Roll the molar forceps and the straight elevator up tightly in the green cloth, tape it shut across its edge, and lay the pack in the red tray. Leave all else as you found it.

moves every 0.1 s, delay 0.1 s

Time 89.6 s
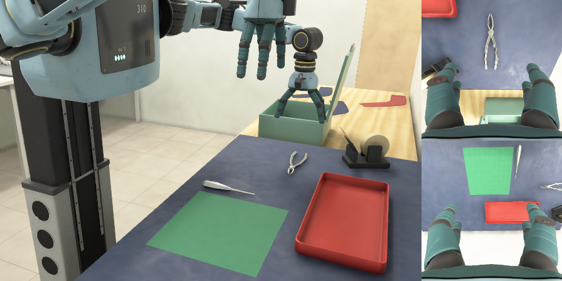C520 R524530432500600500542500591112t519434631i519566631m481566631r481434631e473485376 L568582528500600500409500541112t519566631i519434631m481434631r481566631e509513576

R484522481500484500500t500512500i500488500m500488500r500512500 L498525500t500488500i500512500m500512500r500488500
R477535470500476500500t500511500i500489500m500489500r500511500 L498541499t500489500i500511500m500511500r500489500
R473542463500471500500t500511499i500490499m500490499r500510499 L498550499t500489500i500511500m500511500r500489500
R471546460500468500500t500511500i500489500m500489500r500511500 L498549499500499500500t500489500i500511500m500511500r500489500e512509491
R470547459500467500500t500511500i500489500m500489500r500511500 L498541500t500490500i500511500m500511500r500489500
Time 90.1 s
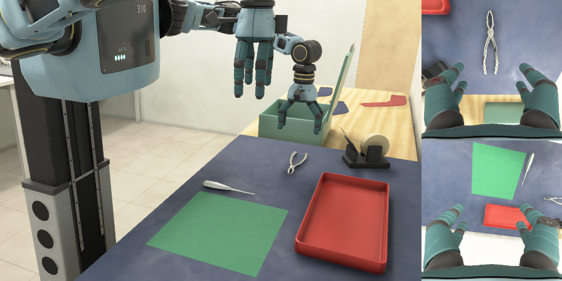C520 R517541423500600500517500599085t519450631i519552631m481552631r481449631e466493363 L568595528500600500409500541085t519550631i519448631m481448631r481551631e511516573

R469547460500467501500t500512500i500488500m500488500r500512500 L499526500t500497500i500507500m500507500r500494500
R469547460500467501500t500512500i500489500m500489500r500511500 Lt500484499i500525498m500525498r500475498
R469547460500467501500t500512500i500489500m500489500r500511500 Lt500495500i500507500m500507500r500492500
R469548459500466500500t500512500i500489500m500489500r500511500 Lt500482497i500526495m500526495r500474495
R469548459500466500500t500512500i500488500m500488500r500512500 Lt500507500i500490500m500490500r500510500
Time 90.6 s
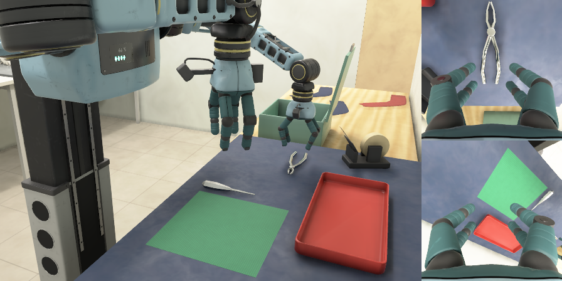C520 R506560407500600501471499596051t519468631i519535631m481535631r481465631e451505350 L568604528500600499409500540052t519535631i519468631m481468631r481532631e513517572

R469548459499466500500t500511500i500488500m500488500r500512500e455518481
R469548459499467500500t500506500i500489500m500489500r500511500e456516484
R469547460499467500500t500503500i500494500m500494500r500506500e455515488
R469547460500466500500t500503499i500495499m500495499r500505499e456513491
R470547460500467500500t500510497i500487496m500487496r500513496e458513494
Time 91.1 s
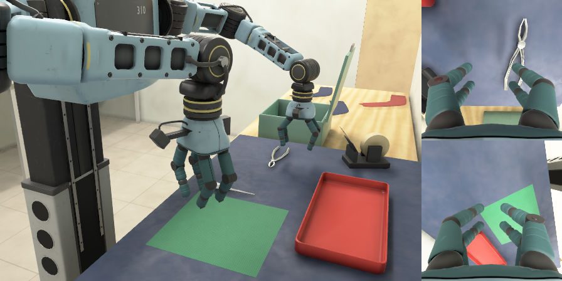C520 R494579391500600500431500572025t519480631i519521631m481521631r481479632e433512344 L568604528500600499408500540067t519542631i519459631m481459631r481541631e513517572

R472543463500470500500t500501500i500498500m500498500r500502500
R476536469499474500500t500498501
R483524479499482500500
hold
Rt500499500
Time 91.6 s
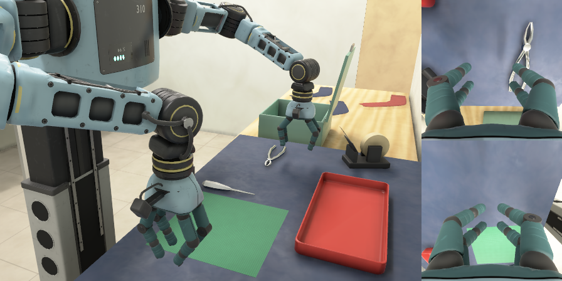C520 R485594378500600500410500543020t519482631i519518631m481518631r481482631e421515343 L567604528500600500408500540068t519542631i519458631m481458631r481542631e513517572

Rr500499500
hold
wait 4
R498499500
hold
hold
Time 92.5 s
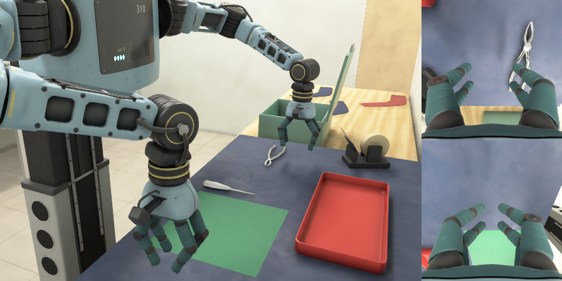C520 R484595378500600500409500541021t519481631i519519631m481519631r481481631e421515343 L568604528500600500408500540068t519542631i519458631m481458631r481542631e513517572

hold
L491501507
L482502516
L472503526501500500500
L466504532
L467504531
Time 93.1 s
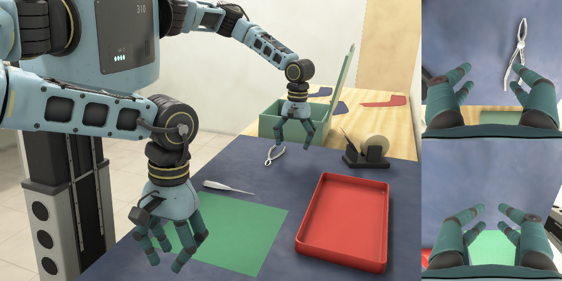C520 R484595378500600500409500541021t519481631i519519631m481519631r481481631e421515343 L562605533500600500408500540068t519542631i519458631m481458631r481542631e507515577

L472503526
L482501516
R500500500
L496500503500500500500
hold
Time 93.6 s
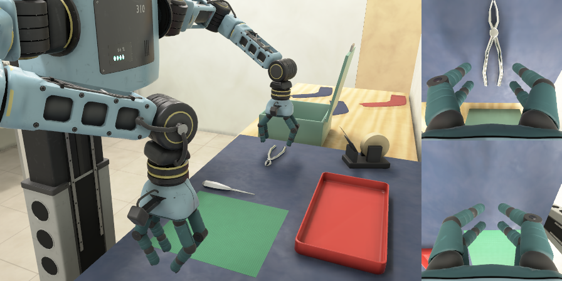C520 R484595378500600500409500541021t519481631i519519631m481519631r481481631e421515343 L554606541500600500409500540068t519542631i519458631m481458631r481542631e500512580

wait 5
L500500500
hold
hold
hold
L498509500
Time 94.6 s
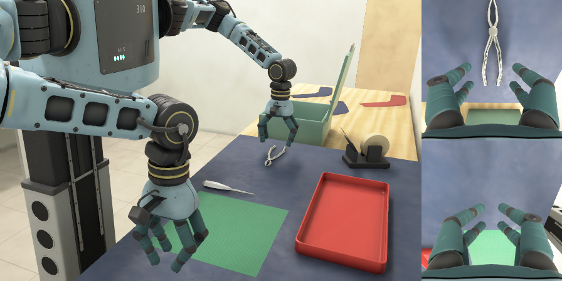C520 R484595378500600500409500541021t519481631i519519631m481519631r481481631e421515343 L554606541500600500409500540068t519542631i519458631m481458631r481542631e500512580

L498518500
L498524500500501500500
R499500500 L499523500
L499520500
L498517501
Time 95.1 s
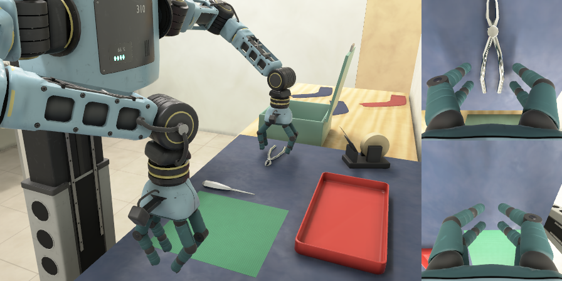C520 R484595378500600500409500541021t519481631i519519631m481519631r481481631e421515343 L554614541500600500409500541068t519542631i519458631m481458631r481542631e504515579

L498512500
hold
L499502500
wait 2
L499501500
L499500500t500495500i500505500m500505500r500495500
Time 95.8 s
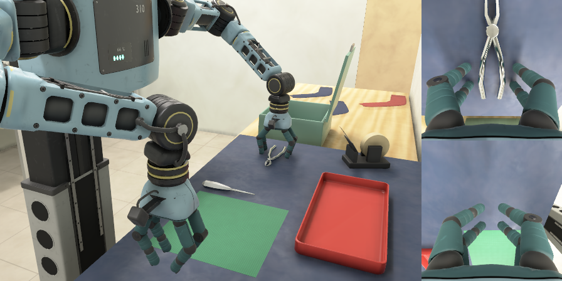C520 R484595378500600500409500541021t519481631i519519631m481519631r481481631e421515343 L554617542500600500409500541068t519542631i519458631m481458631r481542631e505515578

hold
hold
Lt500495500i500505500m500505500r500495500
Lt500495500i500505500m500505500r500495500
Lt500495500i500505500m500505500r500495500
Lt500495500i500505500m500505500r500495500
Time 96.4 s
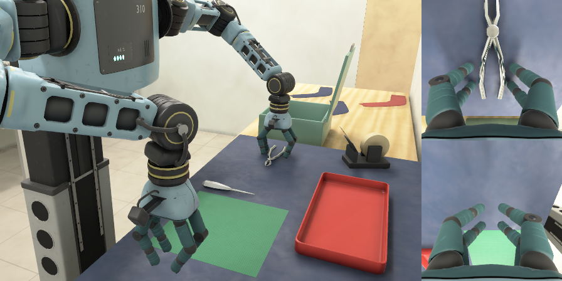C520 R484595378500600500409500541021t519481631i519519631m481519631r481481631e421515343 L554617541500600500409500541055t519535631i519464631m481464631r481535631e505515578

Lt500495500i500505500m500505500r500495500
Lt500495500i500505500m500505500r500495500
Lt500495500i500505500m500505500r500499500
Lt500495500i500505500m500500499
Lt500495500i500505500m500499500
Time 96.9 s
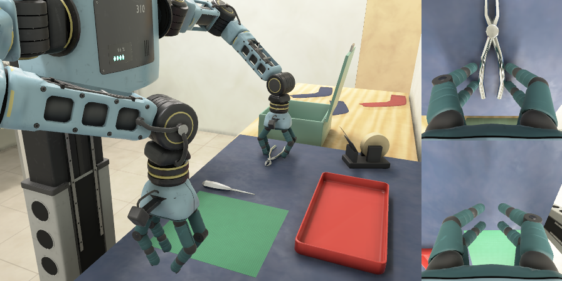C520 R484595378500600500409500541021t519481631i519519631m481519631r481481631e421515343 L554617541500600500409500541043t519528631i519469631m481468631r481533631e505515578

Lt500495500i500505500
Lt500495500i500505500
Lt500498500i500505500
Lt500501500i500505500
Lt500496499i500506499m500507499r500494499
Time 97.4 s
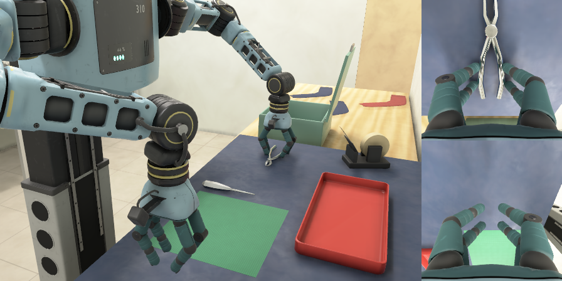C520 R484595378500600500409500541021t519481631i519519631m481519631r481481631e421515343 L554617541500600500409500541035t519525631i519474631m481466631r481533631e505515578

Lt500489497i500515496m500516497r500484497
Lt500482494i500523492m500525494r500475493
Li500524491m500525493r500475493
L499498501i500524491m500525493
L498488500m500526493
L497475496
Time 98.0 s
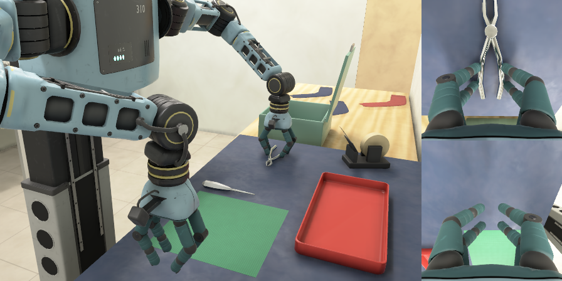C520 R484595378500600500409500541021t519481631i519519631m481519631r481481631e421515343 L554617541500600500409500541031t519522630i519475631m481468631r481530631e504515578

L493464484
L487460469
L481468454
L477479442
L474490435
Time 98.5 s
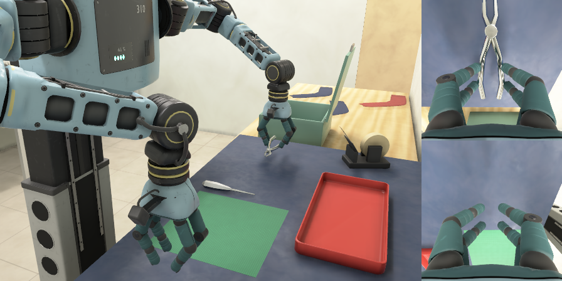C520 R484595378500600500409500541021t519481631i519519631m481519631r481481631e421515343 L550604532500600501409500541031t519522630i519475631m481468631r481530631e503513579

L473496432
L471498432e533515476
L471499432e537515469
L471499432
L472499432
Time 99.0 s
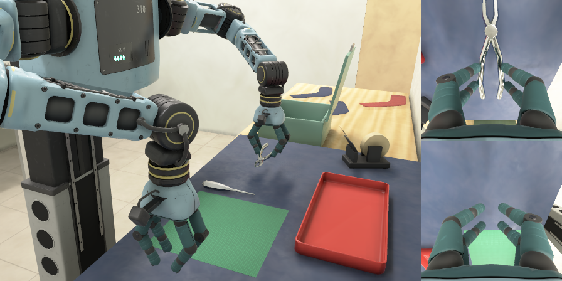C520 R484595378500600500409500541021t519481631i519519631m481519631r481481631e421515343 L539603505500600501409500541031t519522630i519475631m481468631r481530631e516519569

L472499432
L472499432
L471499432e532519441
L471499432e528517437
L472498432
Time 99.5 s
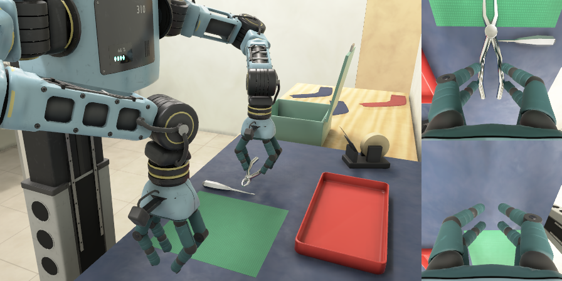C520 R484595378500600500409500541021t519481631i519519631m481519631r481481631e421515343 L528603477500600501409500541031t519522630i519475631m481468631r481530631e530527547

L472499432
L472500433
L472502435
L476507445e500513441
L482511458
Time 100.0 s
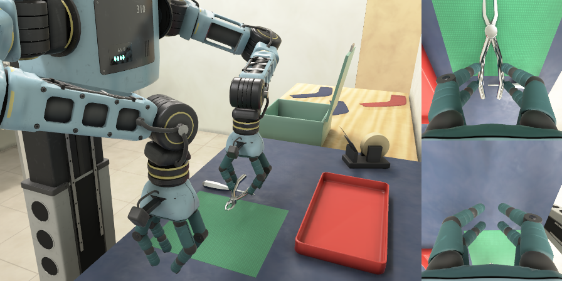C520 R484595377500600500409500541021t519481631i519519631m481519631r481481631e421515343 L517603450500600501409499541031t519522630i519475631m481468631r481530631e534534520

L489510476
hold
L498502498
hold
hold
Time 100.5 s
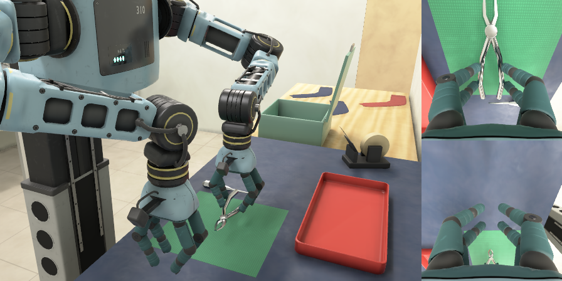C520 R484595377500600500409500541021t519481631i519519631m481519631r481481631e421515343 L514607441500600501409500541031t519522630i519475631m481468631r481530631e533536513

hold
hold
hold
L500499502
hold
hold
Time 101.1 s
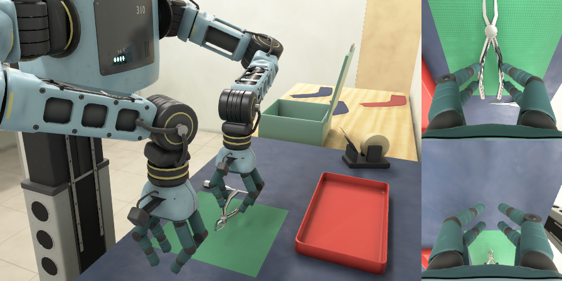C520 R484595377500600500409500541021t519481631i519519631m481519631r481481631e421515343 L514607441500600500409500541031t519522630i519475631m481468631r481530631e533536513

hold
L501508500500501500500
L501516498
L501521498
L501521498500501500500
L500518499
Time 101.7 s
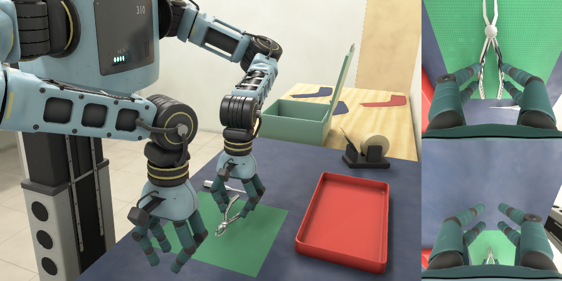C520 R484595377500600500409500541021t519481631i519519631m481519631r481481631e421515343 L514611440500600501409499542031t519522630i519475631m481468631r481530631e532538512

L500515500
L499510501
hold
hold
Lt500484494i500525491r500475492
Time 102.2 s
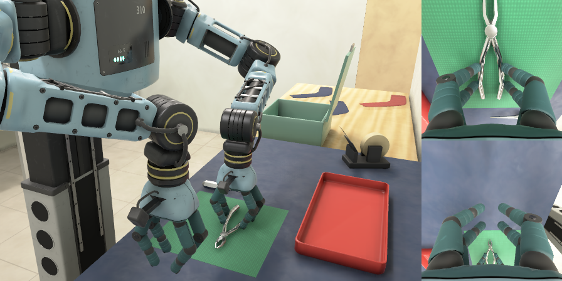C520 R484595377500600500409500541021t519481631i519519631m481519631r481481631e421515343 L514616440500600501409499543031t519522630i519475631m481468631r481530631e531540511

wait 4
R500499502
hold
hold
hold
L500500501t500484495i500524491
Lt500491498i500516495m500519496r500482496
Lt500504500i500501499m500506499r500496499
Lt500513500i500490500m500497500r500506500
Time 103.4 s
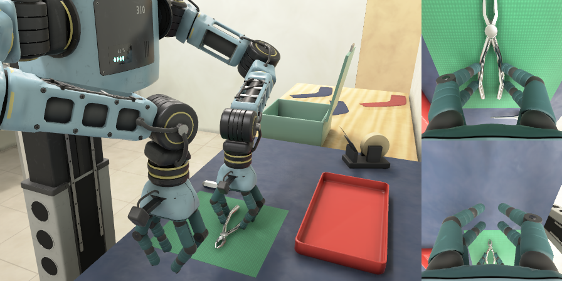C520 R484595378500600500409500541021t519481631i519519631m481519631r481481631e421515343 L514617440500600501409500543032t519523631i519475631m481468631r481530631e531540511

Lt500514500i500487500m500495500r500507500
Lt500512500i500487500m500495500r500506500
Lt500505500i500489500m500495500r500503500
Lt500501500i500494500r500501500
L499498501t500494500i500506500m500506500r500494500
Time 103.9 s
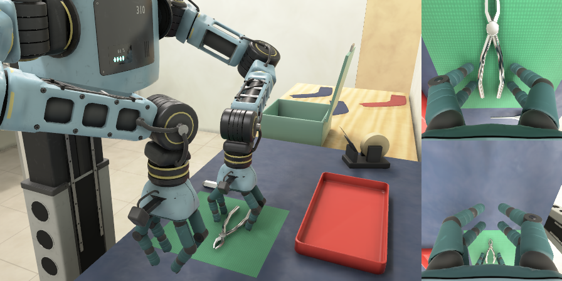C520 R484595378500600500409500541021t519481631i519519631m481519631r481481631e421515343 L514617440500600501409500543061t519538631i519461631m481463631r481537631e531540511

L499489502t500488500i500512500m500511500r500489500
L499477504500503500500i500512500
L497468511500514500500t500495500i500505500m500501500r500499500
L495465519500527500500t500498501i500505501m500499500r500501500e510477516
L494471527500536500500t500497500i500505500m500506499r500494499e510476522
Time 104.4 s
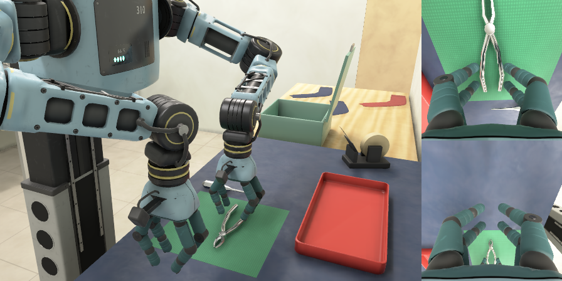C520 R484595378500600500409500541021t519481631i519519631m481519631r481481631e421515343 L514608442500600500415500553039t519527631i519472631m481469631r481531631e533536514

L492480532500539500500t500491498i500514497m500516497r500484497
L491489537500541500500t499500500i500501500m500505500r500495500
L490494539500543500500
L489497543501545500500t500504501
L489499545501546500500
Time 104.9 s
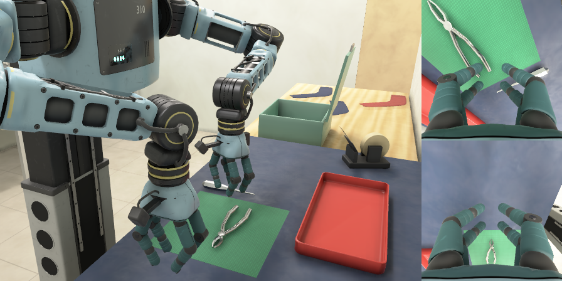C520 R484595378500600500409500541021t519481631i519519631m481519631r481481631e421515343 L511603456501600499458501591033t518525631i519476631m481475631r481524631e535529526

L489500545501546500500e497486534
L489500544501545501500e496484534
L489501541501542501500
L490502538501538501500
L491504535501534500500
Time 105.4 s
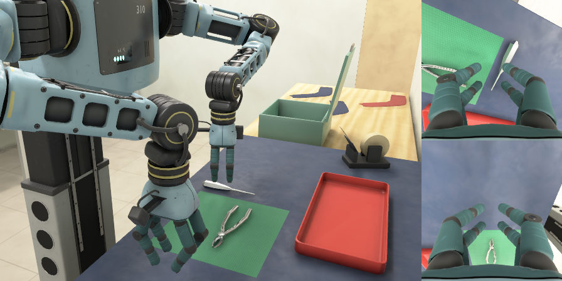C520 R484595378500600500409500541021t519481631i519519631m481519631r481481631e421515343 L507603473501600499517500599034t519525631i519475631m481475631r481525631e534524541

L492506531500529500500
L494505522500519500500
hold
L498501505501504500500
hold
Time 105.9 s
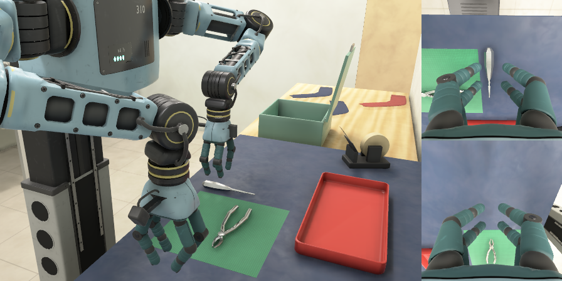C520 R484595378500600500409500541021t519481631i519519631m481519631r481481631e421515343 L505605481500600499542500591034t519525631i519475631m481475631r481525631e531522548

hold
L499500500500500500500
hold
L499501501
L498509500
L497518499
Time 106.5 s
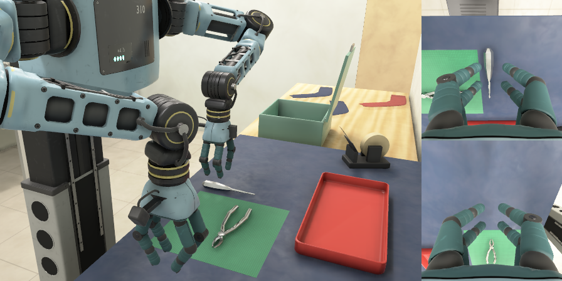C520 R484595378500600500409500541021t519481631i519519631m481519631r481481631e421515343 L505605481500600500542500591034t519525631i519475631m481475631r481525631e531523547

L497524499
L497525499
L498523500
L498520501
L499513501
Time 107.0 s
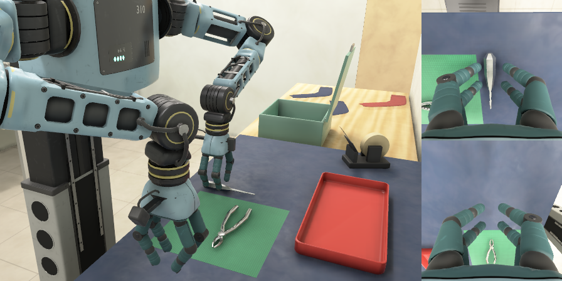C520 R484595378500600500409500541021t519481631i519519631m481519631r481481631e421515343 L504615481500600500542500591034t519525631i519475631m481475631r481525631e531528544

L499507501
hold
hold
hold
Lt500495500i500505500m500505500r500495500
hold
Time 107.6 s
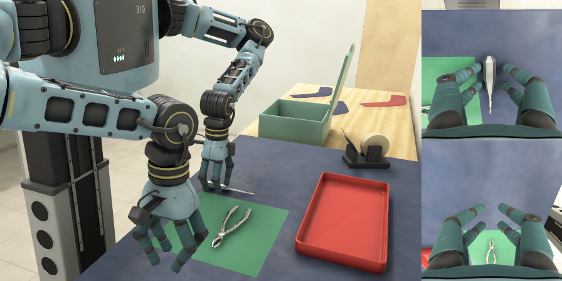C520 R484595378500600500409500541021t519481631i519519631m481519631r481481631e421515343 L504617481500600500542500591033t519524631i519475631m481475631r481525631e531529544

Lt500495500m500505500r500495500
Lt500495500i500505500m500505500r500495500
Lt500495500i500505500m500505500r500495500
Lt500495500i500505500m500505500r500495500
Lt500495500i500505500m500505500r500495500
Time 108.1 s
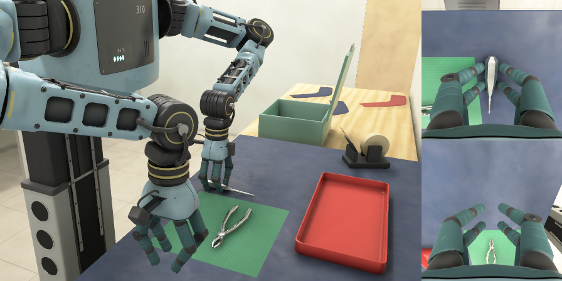C520 R484595378500600500409500541021t519481631i519519631m481519631r481481631e421515343 L504616481500600500542500591020t519517631i519481631m481483631r481517631e531529544

Lt500500499i500500499m500505500r500495500
Lt500501500m500500499r500495500
Lt500495498i500508498m500506498r500494498
Lt500488496i500517494m500515494r500486494
Lt500483493i500525490m500524489r500478488
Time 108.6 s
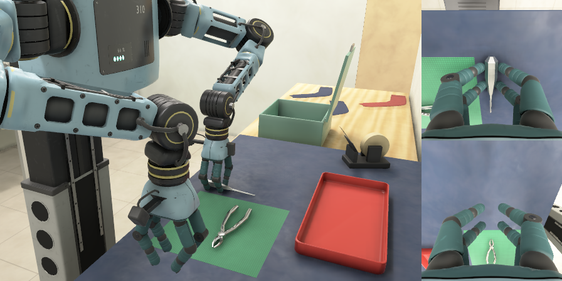C520 R484595378500600500409500541021t519481631i519519631m481519631r481481631e421515343 L504617481501600500542500591017t519516631i519482631m481484631r481514631e531529544

L499494499t500483493i500525489m500525488r500477488
L498483498e504489499
L498472492500493500500e505488496
L497464482500481500500
L496466472500469500500
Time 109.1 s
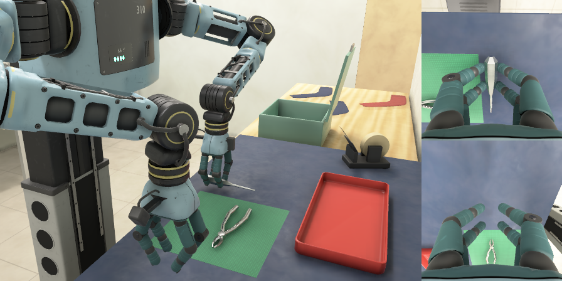C520 R484595378500600500409500541021t519481631i519519631m481519631r481481631e421515343 L504610478500600500536500593016t519515630i519483631m481485631r481513631e532526543

L494474464500462500500
L493484458500459500500
L493492453500457500500
L493497448500455500500
L492499445499454499500e499519446
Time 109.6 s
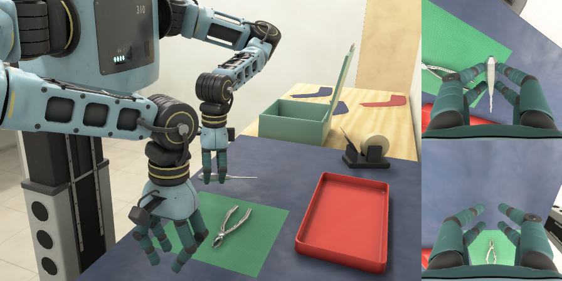C520 R484595378500600500409500541021t519481631i519519631m481519631r481481631e421515343 L502603461500600501481499598016t519515630i519483631m481485631r481513631e535531527

L491499444499454499500
L491499444499454499500
L492501447499456500500
L493503452499459500500
L494506458499463500500
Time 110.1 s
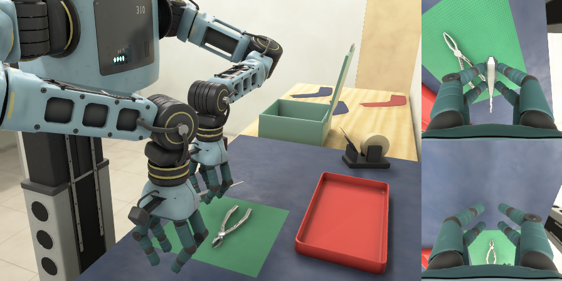C520 R484595378500600500409500541021t519481631i519519631m481519631r481481631e421515343 L498603439500600502427499568016t519515630i519483631m481485631r481513631e531538507

L495510465499468499500
L496511474499477499500
L498508486499486499500
hold
hold
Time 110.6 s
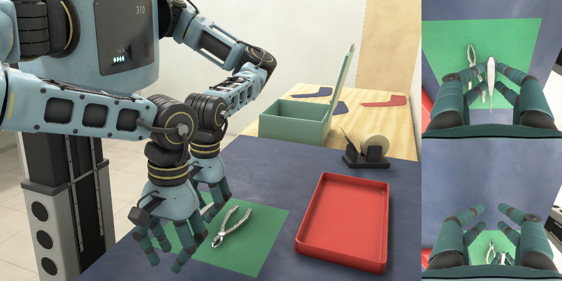C520 R484595378500600500409500541021t519481631i519519631m481519631r481481631e421515343 L497606429500600501410499543016t519515630i519483631m481485631r481513631e527543498

L500500501
Li500525488r500479489
L499501501
L500508501499499500500
L500516501499498500500e498503500
L500521501
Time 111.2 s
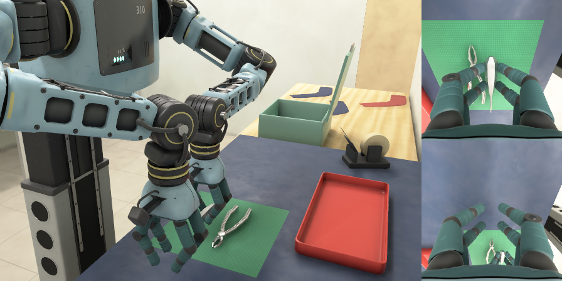C520 R484595378500600500409500541021t519481631i519519631m481519631r481481631e421515343 L497608429500600501409500542016t519515630i519483631m481485631r481513631e527544499

L499521502500498500500
L499519502
L499516502
L500510501
hold
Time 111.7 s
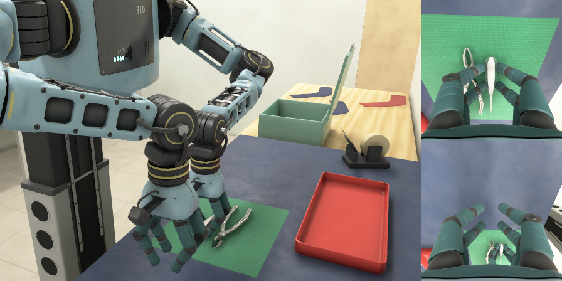C520 R484595378500600500409500541021t519481631i519519631m481519631r481481631e421515343 L497616429500600501408500540016t519515630i519483631m481485631r481513631e525546498

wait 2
Li500524489m500523488
Lt500489496i500518493m500517493r500485493
Lt500499499i500505498m500503498r500498498
Lt500506500i500496500m500494500r500508500
Lt500507500i500494500m500492500r500509500
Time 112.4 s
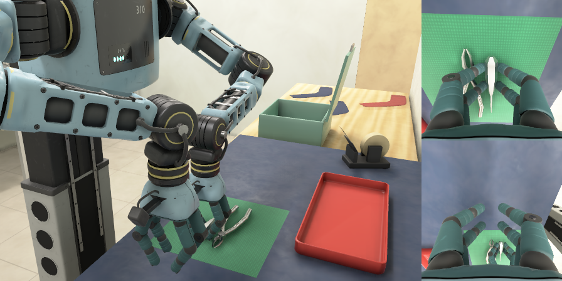C520 R484595378500600500409500541021t519481631i519519631m481519631r481481631e421515343 L497616429500600501408500540018t519517631i519483631m481485631r481514631e525546498

Lt500506501m500492501r500509501
L499500501i500495501m500496501r500504501
Li500496501
R499500504 L499499501i500499500m500498500
R497504517 L499490502
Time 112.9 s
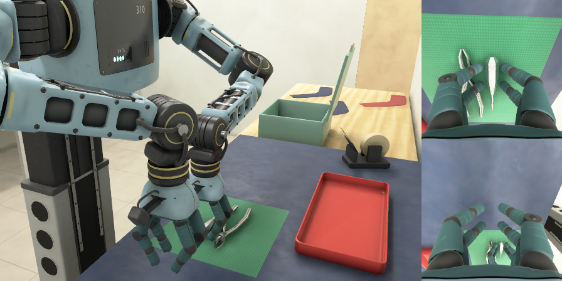C520 R484595378500600500409500541021t519481631i519519631m481519631r481481631e421515343 L497616429500600501408500540029t519522631i519477631m481478631r481522631e525546498

R494508533 L499481506t499500500i500501500m500501500r500499500
R492513551 L498477520t500493498i500510498m500511497r500489497
R490516563e541511506 L496480536t500486495i500519494m500520493r500480493
R489518570e548517510 L495488551t500497499i500503499m500503499r500496499
R489519572e553521515 L494494560500501500500t500503502i500496502m500495502r500505502
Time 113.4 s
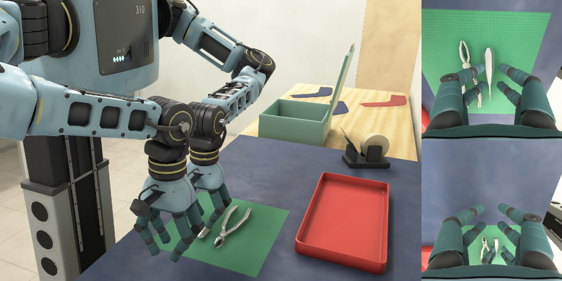C520 R482599393500600500409500541021t519481631i519519631m481519631r481481631e433519345 L496610435500600500408500540009t519514629i519488628m481489628r481510628e528544506

R488519572 L493498564
R488519571 L492499563
R489517564 L492500555e503492546
R491514554 L494500544
R494509536 L496500528
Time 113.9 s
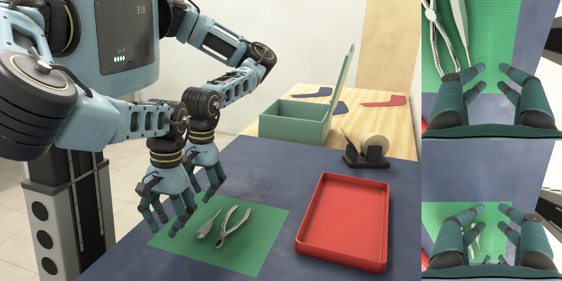C520 R478607421499600499409500541021t519481631i519519631m481519631r481481631e453530355 L494609459500600499409501541022t519519631i519482631m481482631r481518631e531541526

L497500515
hold
hold
hold
hold
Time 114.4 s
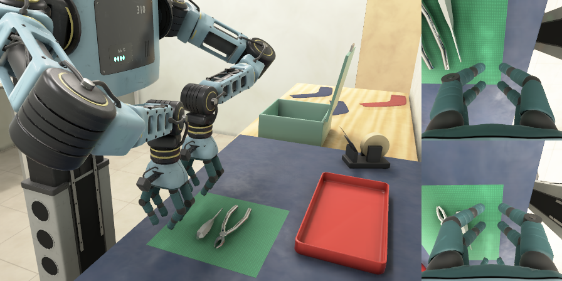C520 R477609427500600500409500541021t519481631i519519631m481519631r481481631e456533357 L493609464500600500409500541022t519519631i519482631m481481631r481518631e531541529

hold
R499500500
hold
hold
R498507500 L499507501500501500500
R498514501 L499514501
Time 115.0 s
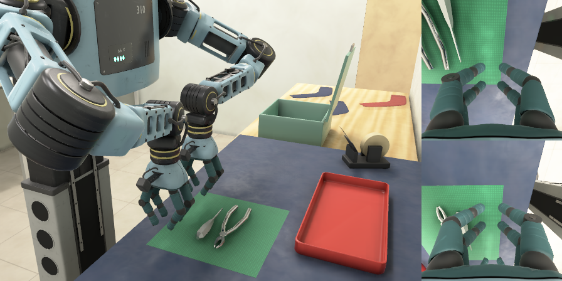C520 R477609427500600500409500541021t519481631i519519631m481519631r481481631e456533357 L493609464500600500409500541022t519519631i519482631m481481631r481518631e531541529

R498518501 L499518501
R499518501 L499517501
R499515501 L499515501
R499513500 L499513500
hold
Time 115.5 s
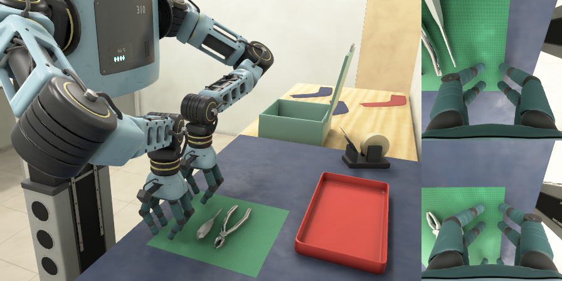C520 R477616427499600500409499541021t519481631i519519631m481519631r481481631e456536359 L493616464500600501409500541022t519519631i519482631m481481631r481518631e529544529

R499504500
Rt500505500i500494500m500494500r500505500 L500503501t500495500i500505500m500504500r500495500
Ri500495500
Rt500505500i500495500 Lt500495500m500504500r500495500
Rt500505500i500495500m500495500r500505500 Lt500495500i500505500m500504500r500495500
